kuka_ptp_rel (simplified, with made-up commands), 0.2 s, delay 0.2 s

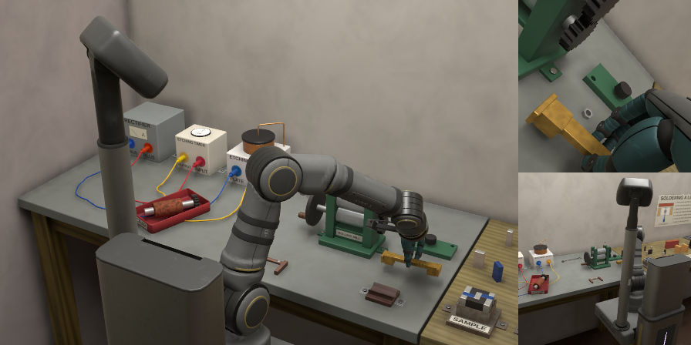R joints 12 14 -27 109 49 38 -71, 465 -208 46, 0 1 -100, 100 1 0, 11, tips 13 27 104, 18 51 106, 3 52 105. Torso joints 456. Base. Camera -874 -621 961, 76 46 -45, 51 -86 -1

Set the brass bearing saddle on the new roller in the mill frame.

PTP_REL {A1 -1.82, A2 -2.43, A3 -0.19, A4 -6.17, A5 -6.24, A6 5.90, A7 8.30}
GRIP(0.0)
